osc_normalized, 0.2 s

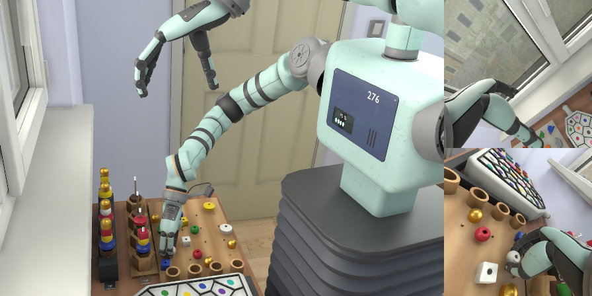R 414 -167 22, 0 0 -100, 59 81 0, 19, tips 13 24 104, 20 56 105, 5 56 105. L 482 83 530, 0 0 -100, -100 0 0, 81, tips 13 10 103, 18 -89 104, 3 -90 105. Base. Camera 637 590 705, -36 -82 -45, -93 37 8

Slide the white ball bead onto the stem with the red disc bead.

[0.001, 0.001, 0.047, 0.000, 0.000, 0.000, 0.91, 0.000, 0.000, 0.000, 0.003, -0.014, -0.002, 0.000, -0.008, 0.003, 0.000, 0.000, 0.000, 0.000, 0.000, 0.000, -1.00, 0.000, 0.000, 0.000, 0.000, 0.000, 0.000, 0.000, 0.000, 0.000, 0.000, 0.000, 0.000]
